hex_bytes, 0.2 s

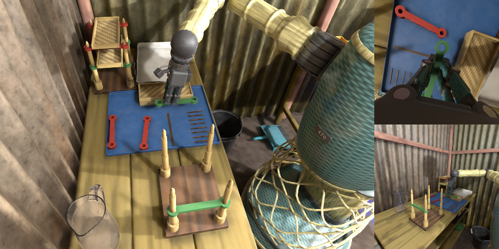R -38 657 732, -20 98 -3, -16 -1 99, 16. Camera 766, 3 74 67, 100 -4 0

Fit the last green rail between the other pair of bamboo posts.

85E66865A80A8057E6FFF
